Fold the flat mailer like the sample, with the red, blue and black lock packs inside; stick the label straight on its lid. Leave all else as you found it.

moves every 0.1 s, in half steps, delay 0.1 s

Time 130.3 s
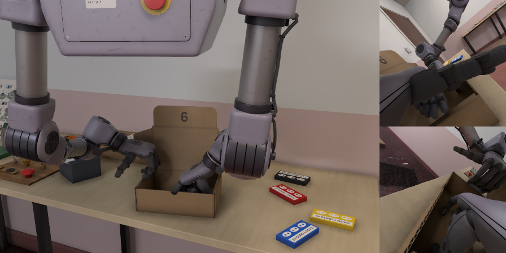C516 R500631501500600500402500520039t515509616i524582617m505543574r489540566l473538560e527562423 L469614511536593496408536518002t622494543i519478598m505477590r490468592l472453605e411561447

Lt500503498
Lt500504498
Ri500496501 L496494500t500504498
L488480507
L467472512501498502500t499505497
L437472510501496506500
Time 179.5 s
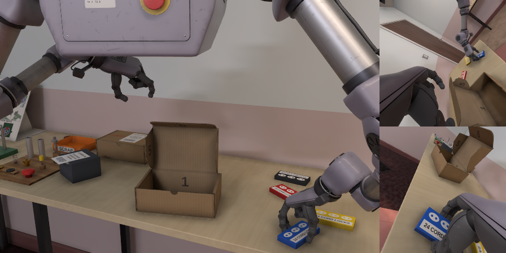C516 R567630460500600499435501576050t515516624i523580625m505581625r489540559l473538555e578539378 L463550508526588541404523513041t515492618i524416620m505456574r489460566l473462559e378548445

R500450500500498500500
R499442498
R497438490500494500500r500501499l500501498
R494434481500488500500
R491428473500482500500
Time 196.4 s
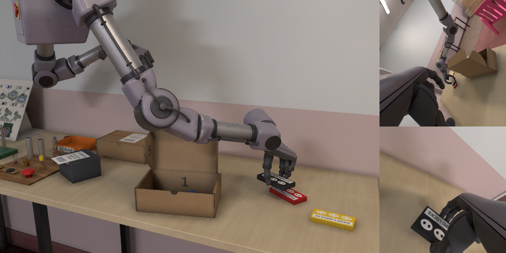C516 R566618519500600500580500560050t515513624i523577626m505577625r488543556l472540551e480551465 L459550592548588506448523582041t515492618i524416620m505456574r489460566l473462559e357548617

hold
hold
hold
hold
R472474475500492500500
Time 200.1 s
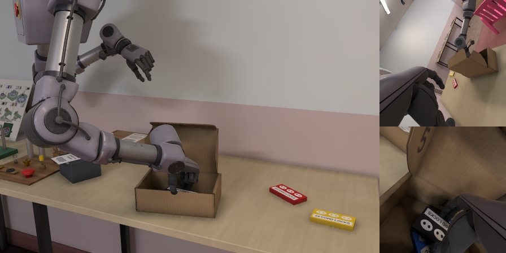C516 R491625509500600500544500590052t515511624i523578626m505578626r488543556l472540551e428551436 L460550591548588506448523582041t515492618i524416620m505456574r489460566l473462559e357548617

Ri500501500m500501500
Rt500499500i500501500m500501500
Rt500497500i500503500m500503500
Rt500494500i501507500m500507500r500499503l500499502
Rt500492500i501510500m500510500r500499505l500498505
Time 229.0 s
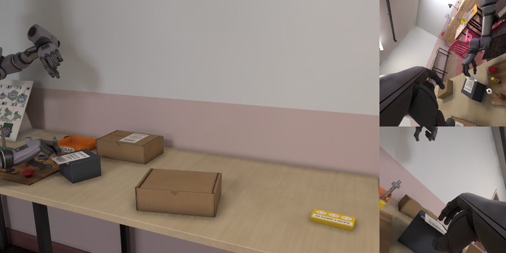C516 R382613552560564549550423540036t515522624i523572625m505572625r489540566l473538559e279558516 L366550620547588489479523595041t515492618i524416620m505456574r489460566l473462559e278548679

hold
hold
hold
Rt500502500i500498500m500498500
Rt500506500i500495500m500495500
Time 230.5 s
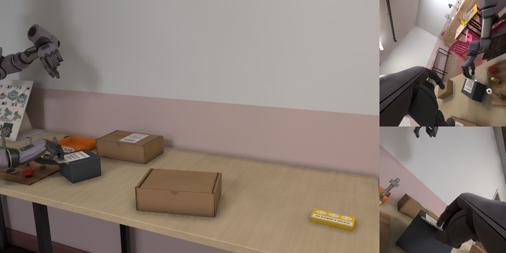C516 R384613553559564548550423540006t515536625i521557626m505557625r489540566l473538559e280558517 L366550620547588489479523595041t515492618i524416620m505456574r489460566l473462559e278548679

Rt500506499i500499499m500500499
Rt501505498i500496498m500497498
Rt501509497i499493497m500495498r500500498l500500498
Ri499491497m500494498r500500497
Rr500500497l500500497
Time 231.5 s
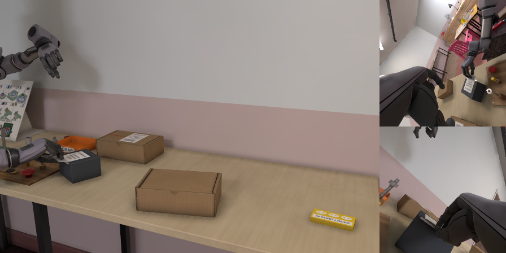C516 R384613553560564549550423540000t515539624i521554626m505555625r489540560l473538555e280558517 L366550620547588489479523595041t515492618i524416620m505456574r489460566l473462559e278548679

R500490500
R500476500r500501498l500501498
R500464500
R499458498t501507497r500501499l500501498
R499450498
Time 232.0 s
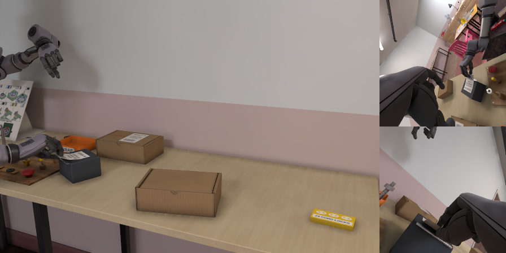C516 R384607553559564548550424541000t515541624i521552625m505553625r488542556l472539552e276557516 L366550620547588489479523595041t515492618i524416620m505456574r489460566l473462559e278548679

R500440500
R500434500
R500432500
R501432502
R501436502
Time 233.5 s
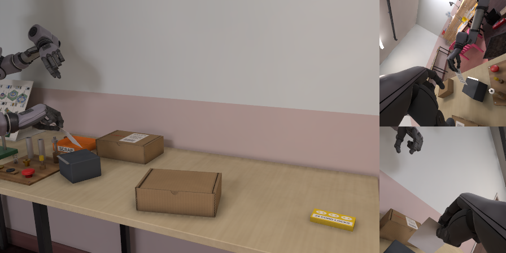C516 R388584552558564550549423542000t515540623i521552625m505553625r488543556l472540551e275553506 L369550618547588490477523594041t515492618i524416620m505456574r489460566l473462559e280548674

B535458531
B539453535
B542450538
B543449539
B543448540
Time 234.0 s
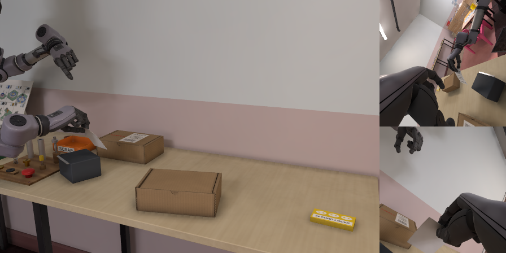C516 R414584545552564556544423547000t515540623i521552625m505553625r488543556l472540551e306553486 L387550608548587496466523591041t515492618i524416620m505456574r489460566l473462559e291548654

R500500500 B543448539
B541451537
B538455535
B533460530
B529465526
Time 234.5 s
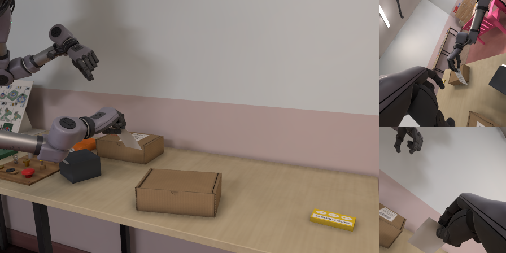C516 R444583540544564563537423553000t515540623i521552625m505553625r488543556l472540551e346553468 L408550599548587502453523585041t515492618i524416620m505456574r489460566l473462559e307548632

B523473521
B516480515
B509489508
hold
hold
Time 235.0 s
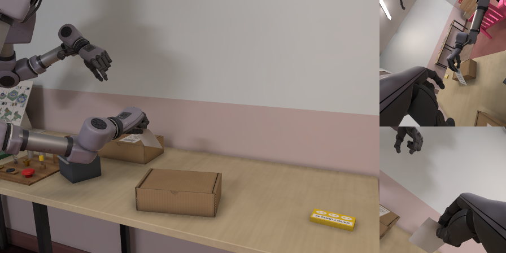C516 R459584540539564566533423555000t515540623i521552625m505553625r488543556l472540551e367553460 L420550596548588506447523582041t515492618i524416620m505456574r489460566l473462559e316548621

hold
hold
hold
hold
hold
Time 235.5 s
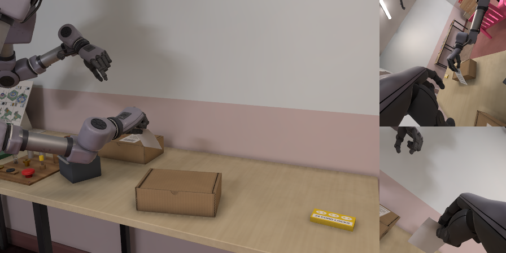C516 R459584540539564566533423555000t515540623i521552625m505553625r488543556l472540551e366553460 L419550597548588506448523582041t515492618i524416620m505456574r489460566l473462559e316548621

R531504466503490498500
R563506432508480498500
R581506415507478496500
R580508418507478496500
R576508420510478497500
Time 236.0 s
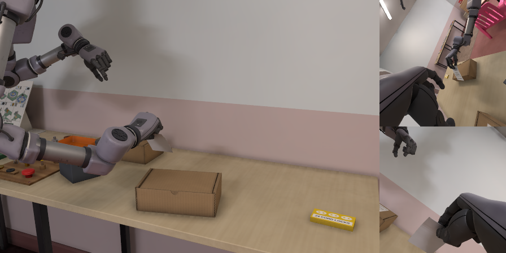C516 R473585525529560575522420555000t515540623i521552625m505553625r488543556l472540551e388552444 L419550596548588506448523582041t515492618i524416620m505456574r489460566l473462559e316548621

R576508420510478497500
R576508420507478496500
R573508426507480496500
R547504453504486500500
Rt500506499i500496499
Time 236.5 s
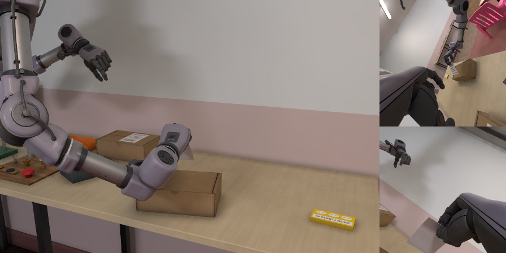C516 R491586506516553583510415552000t515540623i521552625m505553625r488543556l472540551e413550441 L420550596548587506448523582041t515492618i524416620m505456574r489460566l473462559e316548621

R496504500500500500500
R497502502
hold
hold
hold
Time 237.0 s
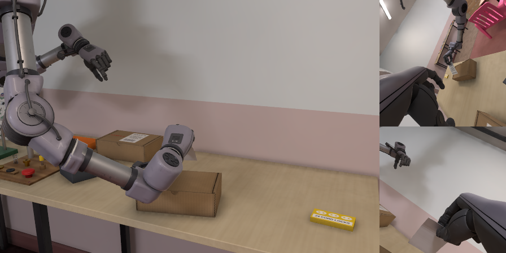C516 R491586506516553583510415552000t514541624i521552625m505553625r488543556l472540551e413550441 L419550596548588506448523582041t515492618i524416620m505456574r489460566l473462559e316548621

R498502501
R498502501
hold
R498500501
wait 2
R503526498499496503500
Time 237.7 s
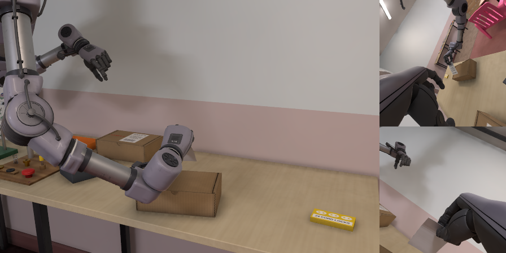C516 R490586506516553583510415552000t514541624i521552626m505553625r488543556l472540551e413550442 L419550597548588506448523582041t515492618i524416620m505456574r489460566l473462559e316548621

R508550498500494504500
R507548501
R502534499
R499526489
R497522483
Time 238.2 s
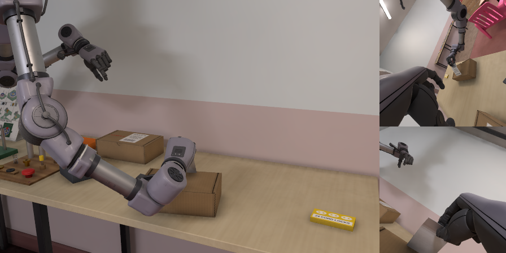C516 R491596506513553584510415552000t514541624i521552626m505553625r488543556l472540551e418553449 L419550597548588506448523582041t515492618i524416620m505456574r489460566l473462559e316548621

R496522481
R496522481
R497524483
R498524485
R498526488
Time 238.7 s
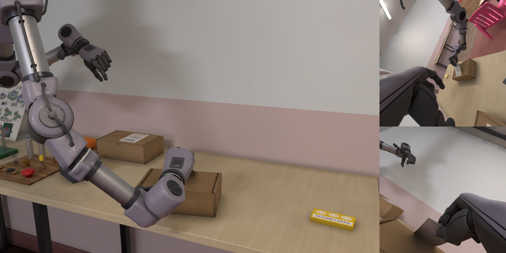C516 R491602501513553584510415552000t514541624i521552626m505553625r488543556l472540551e422553452 L419550596548588506448523582041t515492618i524416620m505456574r489460566l473462559e316548621

R499526489
R500528491
R498526492t501507497i500495498m500498499
R500516496
R499506498
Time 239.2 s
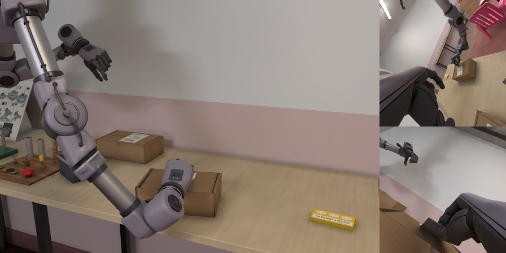C516 R490609498513553584510415552000t514541624i521552625m505553625r488543556l472540551e429553458 L419550597548588506448523582041t515492618i524416620m505456574r489460566l473462559e316548621

hold
hold
hold
hold
R502500499
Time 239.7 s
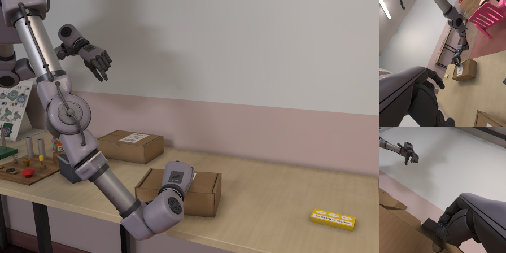C516 R490610498513553584510415552000t514540624i521552625m505553625r488543556l472540551e429553458 L419550597548588506448523582041t515492618i524416620m505456574r489460566l473462559e316548621

hold
hold
hold
Rt501500500i500502500m500502500
Rt499500500
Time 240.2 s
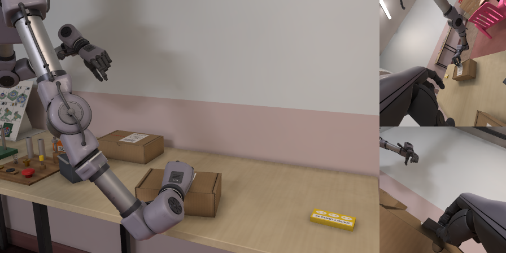C516 R490610498513553584510415552000t514540624i521552625m505553625r488543556l472540551e430553458 L419550597548588506448523582041t515492618i524416620m505456574r489460566l473462559e316548621

Rt499500500i500502500m500502500
R499498498501500502500i500502500m500502500
Rt500501500i500502500m500502500
R500500500t501500500i500502500m500502500
Ri500502500m500502500
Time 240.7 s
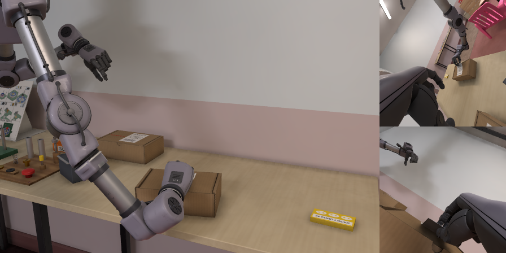C516 R490609498513553584511415552000t514541624i521555625m505556624r488543556l472540551e429553458 L419550596548588506448523582041t515492618i524416620m505456574r489460566l473462559e316548621

Ri500503501m500502500
R500500500i500504501m500502500
Rm500502500
Ri500502500m500502500
Ri500503501m500502500
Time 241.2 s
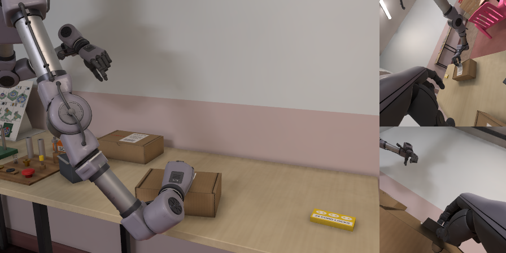C516 R490610498513553584511415552004t515540624i522560626m505559624r488543556l472540551e430553458 L419550596548588506448523582041t515492618i524416620m505456574r489460566l473462559e316548621

R500500500497500499500i500503501m500502500
R501500502485500502500i500503501m500502500
R500498504472500504500t499500500i500502500m500502500
R500496504465500506500t499500500i500502500m500502500
R500496504465500506500i500502500m500503500
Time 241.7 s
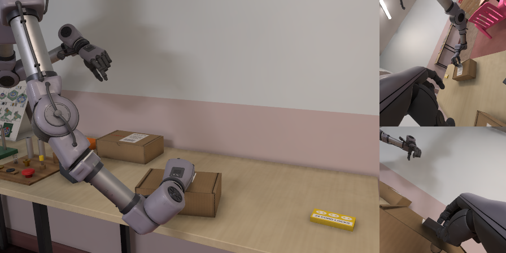C516 R490610498511567573513426566008t514540624i522564627m505563624r488543556l472540551e421552449 L419550596548588506448523582041t515492618i524416620m505456574r489460566l473462559e316548621

R501496506466500505500i500502500
R501496506465500504500i500502500m500503500
R501496506465500504500i500503500m500503500
R500496504465500506500i500503500m500503501
R501498506466500505500i500503500m500504501
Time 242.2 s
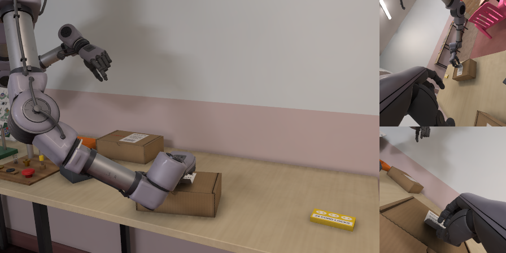C516 R490610499507588548516452586012t514540624i522568627m505567625r488543556l472540551e417548439 L419550597548588506448523582041t515492618i524416620m505456574r489460566l473462559e316548621

R501498506465500504500i500504501
R501498506466500505500i500504500m500503500
R499500507466500505500i500503500m500503500
R499500507465500506500i500503500m500503500
R500500509466500505500i500504500m500503500
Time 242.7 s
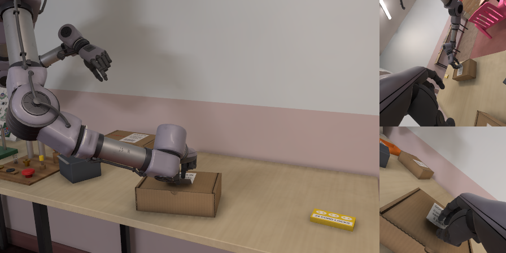C516 R490610500502599517518483597018t514540624i523573628m505573625r488543556l472540551e420544435 L419550596548588506448523582041t515492618i524416620m505456574r489460566l473462559e316548621

R502500508466500505500i500504500m500503500
R501502506468500504500i500504500m500503500
R502502503479502503500i500504500m500504500
Ri500504500m500504500
R499500498498500501500i500504500m500504500
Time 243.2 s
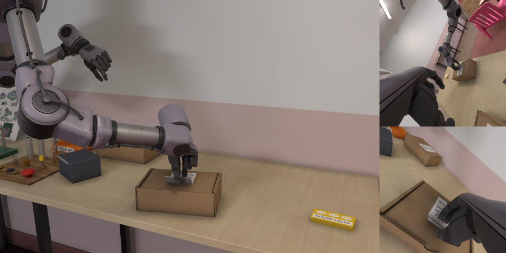C516 R490610500500600495519505598024t514540624i523579628m505577625r488543556l472540551e424544437 L419550597548588506448523582041t515492618i524416620m505456574r489460566l473462559e316548621

Ri500504500m500504500
R500500500i500503500m500504500
Ri500503500m500504500
R500502500m500504500
Ri500502499m500504500
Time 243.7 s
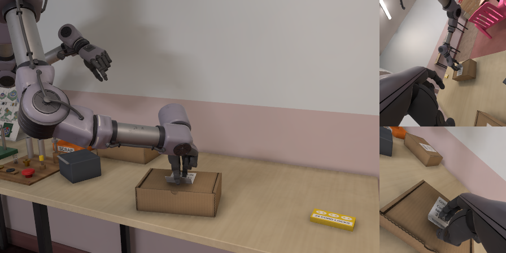C516 R490610500499600495519505598029t514540624i524585628m505584625r488543556l472540551e424545438 L419550596548588506448523582041t515492618i524416620m505456574r489460566l473462559e316548621

R500504500m500504500
Ri500503500m500503500
hold
Ri500503500
hold
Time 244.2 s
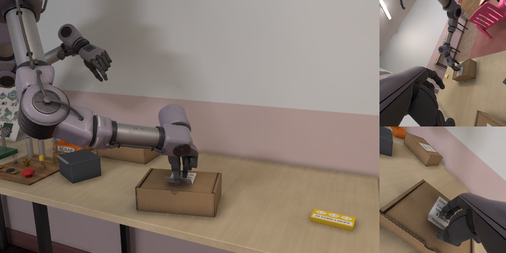C516 R490611500499600495519505598033t514540624i524587627m505588625r488543556l472540551e424545438 L419550596548588506448523582041t515492618i524416620m505456574r489460566l473462559e316548621

hold
Rt500498500
Rt499492501i500502499
hold
Rt498492501
Rt498492501i500500501
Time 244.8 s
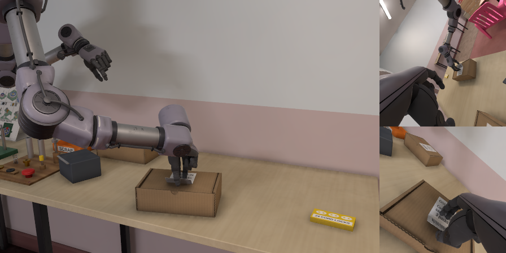C516 R490611500499600495518505598040t514534625i524588626m505589625r488543556l472540551e424545438 L419550597548588506448523582041t515492618i524416620m505456574r489460566l473462559e316548621

Rt498492501i500498501
Rt499492501
Rt499492500i500498500
Rt499492500i500498500
Rt498492500i500498500
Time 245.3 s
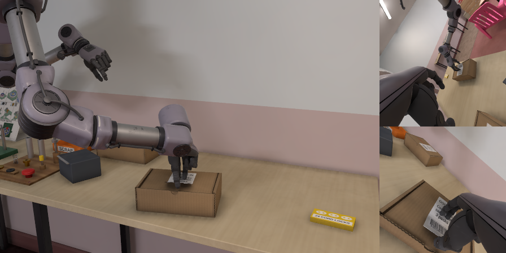C516 R490611500499600495518505598052t511522626i524588627m505589625r488543556l472540551e424545438 L419550597548588506448523582041t515492618i524416620m505456574r489460566l473462559e316548621

Rt498492500
Rt498492500i500499500
R500498500t505510499i501506499m500498500r500497510l501498509
R499492503500500500500t506499499i500503499m500495500
R498486505i500498499m500492500
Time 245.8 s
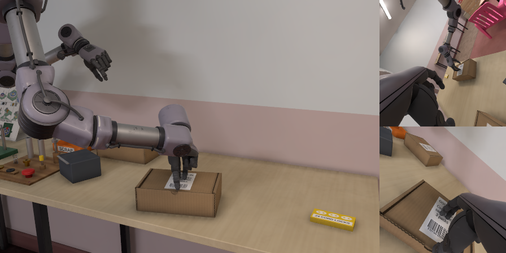C516 R490611500499600495519505598056t512518626i524590626m505587625r489540562l473538556e424544438 L419550596548588506448523582041t515492618i524416620m505456574r489460566l473462559e316548621

R501488513504500500500t501497499i499492499m500490500
R504492519506500499500t500505500i499491500m500489500
R506498527509500500500t500509500i499491500m500489500
R505502529509500500500t500510500i499490500m500489500
R504506528508500498500t500510500i499489500m500495500
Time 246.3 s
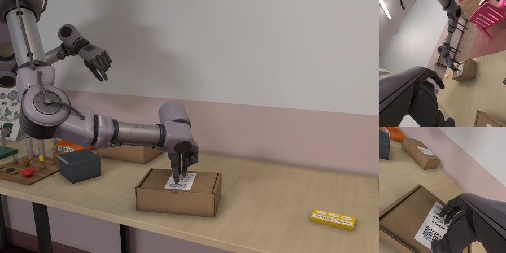C516 R491608504500600499518501598043t515519625i524580626m505573626r489540566l473538560e424545439 L419550596548588506448523582041t515492618i524416620m505456574r489460566l473462559e316548621

R503506521506500499500t500504500i499489500m500495500
R500512512504500500500t500504500i499494500
R500514504t500501499m500499499
R501510502t501506499i500497499m500497499r500500499l500500499
Rt500501500i500497500m500499500r500501500
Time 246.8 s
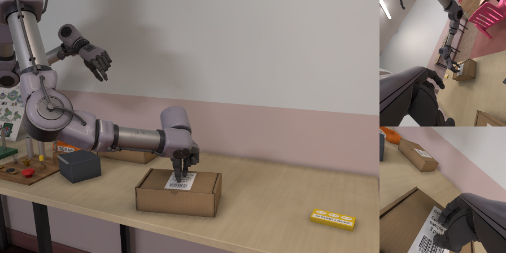C516 R491611509500600504518496598023t515528624i522567626m505565625r489540566l473538560e424549444 L419550596548588506448523582041t515492618i524416620m505456574r489460566l473462559e316548621

Ri500498500m500500501
Rr500500501
Rt500498500i500501500m500502500l500500501
R500502500t500495500i500505500m500505500
R500504500t500492500i501508500m500508500
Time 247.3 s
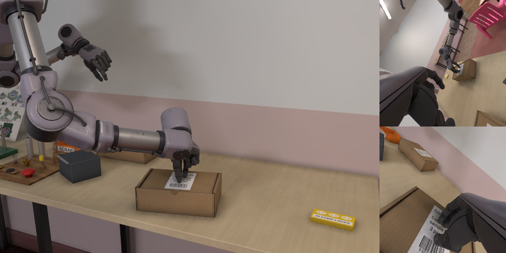C516 R492611509500600504518496598024t515527624i522567626m505566626r489540566l473538560e424549444 L419550596548588506448523582041t515492618i524416620m505456574r489460566l473462559e316548621

R500506500t500490500i501510500m500510500
Rt500486500i501510500m500511500
Rt500481500i501511500m500512500
Rt500478499i501511500m500515499
R497506499t500477498i501511500m500517499
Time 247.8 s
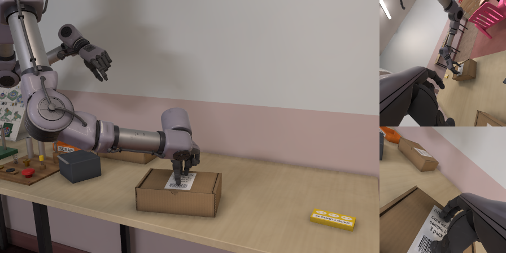C516 R492612509500600504518496598055t515512624i524582626m505581625r489540566l473538560e424549444 L419550597548588506448523582041t515492618i524416620m505456574r489460566l473462559e316548621

Rt500479498i501511500m500518499
Rt500491500i501515500
R498504501t500502501i501514498m500502500
Rt500507501i501509498m500497501
Rt500505501i500503499m500497501
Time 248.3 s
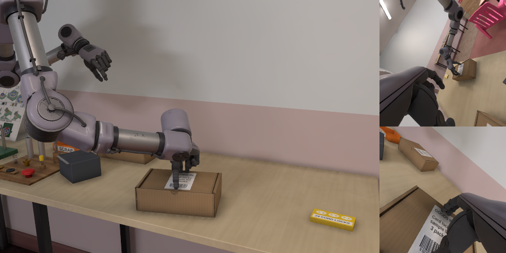C516 R492612509501600504518496598092t515494624i526601624m505600624r489540566l473538560e424549444 L419550597548588506448523582041t515492618i524416620m505456574r489460566l473462559e316548621

R499504498t500508501i500494501m500494501r500500499l500500499
Rt500508502i499492502r500500497l500500497
Rt500506501
Rt500504501m500497501r500500497l500500497
Rt500502500i500500499
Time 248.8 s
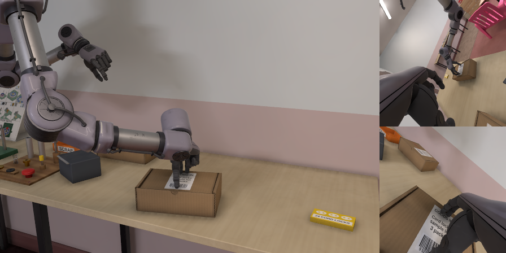C516 R492612509501600504518496598083t515498625i525594626m505597625r489540563l473538556e424549444 L419550596548588506448523582041t515492618i524416620m505456574r489460566l473462559e316548621

Rt500501500m500499500r500501499
Ri500502500
Rr500500501l500500501
hold
R497504499t499500500l500500502
Rr500500501
hold
Rr500500501
R499506498
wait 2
R499504498
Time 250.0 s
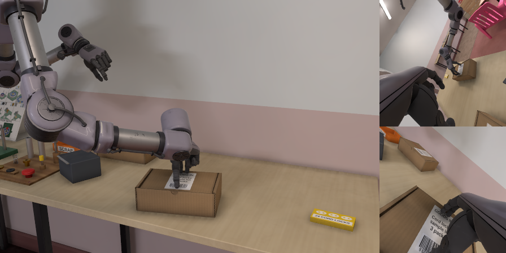C516 R492612509501600504518496598084t515498625i525596626m505597625r489540565l473538558e424549444 L419550597548588506448523582041t515492618i524416620m505456574r489460566l473462559e316548621

hold
Rr500500501
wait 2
R497478502500498500500t500499500i500501500m500501501l500500501
R493456504501496497500t500495500i500505500m500504501
R482440513503492494500t500491499i501508499m500508500r500500501l500500501
R465434524507488492500t500492498i501507498m500508499l500500501
R451428535509482488500m500505500
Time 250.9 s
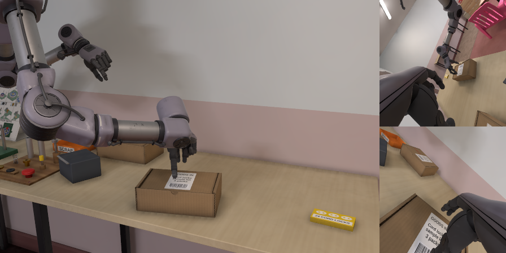C516 R489602511504600506514494599096t515491624i526603625m505603625r489540566l473538559e423546440 L419550596548588506448523582041t515492618i524416620m505456574r489460566l473462559e316548621

R446428538510480485500m500502500
R443424541512478484500
R443426541512478484500
R441426542512478484500
R441424542509478483500
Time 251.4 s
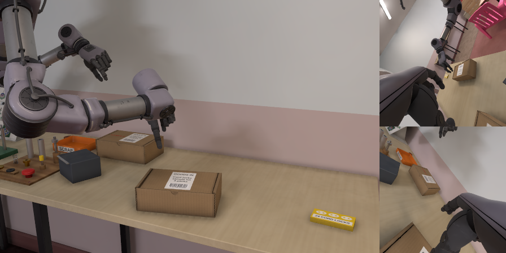C516 R473580524518597518491483598096t515488623i526602626m505606625r489540566l473538559e419542431 L419550597548588506448523582041t515492618i524416620m505456574r489460566l473462559e316548621

R443426541510478485500
R441424542512476484500
R441426542512476484500
R443424541512478484500
R446426542512478484500
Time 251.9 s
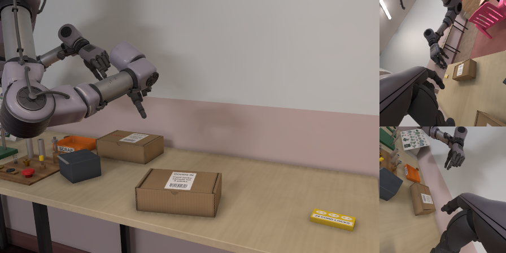C516 R459561534527592530470478593096t515488623i526602626m505606625r489540566l473538559e418542432 L419550596548588506448523582041t515492618i524416620m505456574r489460566l473462559e316548621

R448430538510478485500
R467458523506486490500
R489486509
hold
hold
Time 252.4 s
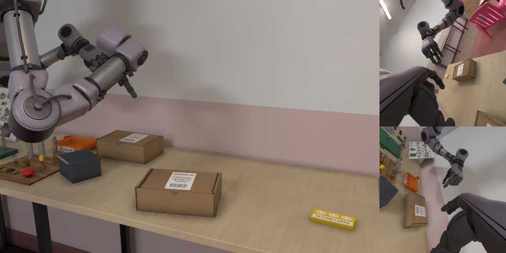C516 R451549541531587539457477587096t515488623i526602626m505606625r489540566l473538559e419547439 L419550596548588506448523582041t515492618i524416620m505456574r489460566l473462559e316548621

hold
hold
hold
hold
hold
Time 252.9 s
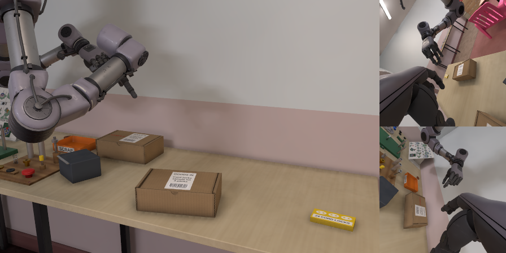C516 R451550541531587539457476587096t515488623i526602626m505606625r489540566l473538559e418547439 L419550597548588506448523582041t515492618i524416620m505456574r489460566l473462559e316548621

hold
hold
hold
hold
hold
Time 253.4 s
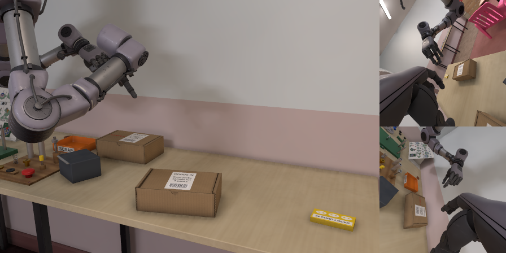C516 R451550541531587539457476587096t515488623i526602626m505606625r489540566l473538559e418547439 L419550597548588506448523582041t515492618i524416620m505456574r489460566l473462559e316548621

done
